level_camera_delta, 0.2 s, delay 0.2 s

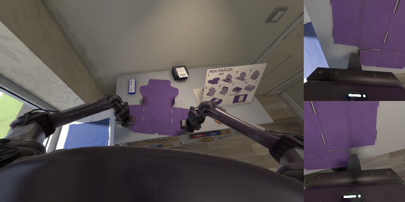R 231 736 219, 0 100 0, 100 0 -8, 0. L -162 735 249, -1 100 -1, 100 1 -8, 0. Base. Camera 1537, 0 86 52, 100 0 0

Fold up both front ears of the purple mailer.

R485495501500500500501 L516495499500500500500 B500500500
